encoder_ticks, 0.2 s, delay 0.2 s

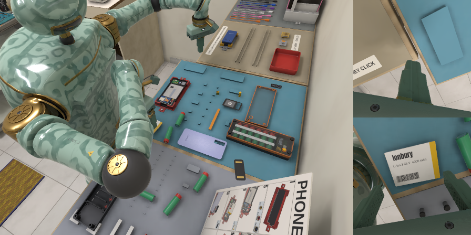R joints 109 24 -85 137 134 -111 -96, 319 -65 54, -1 1 -100, 91 -42 -1, 89. L joints 102 68 -76 110 137 -127 -150, 485 358 71, 0 1 -100, -83 -56 -1, 0. Torso joints 199. Base. Camera 560 -485 610, -17 61 -77, 98 16 -9
3291,2326,1087,3612,3574,785,956,89,3206,2827,1187,3299,3608,607,343,0,199,0,0,2048

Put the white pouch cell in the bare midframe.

3246,2332,1061,3609,3514,782,949,89,3207,2827,1187,3299,3608,607,343,0,198,0,0,2048
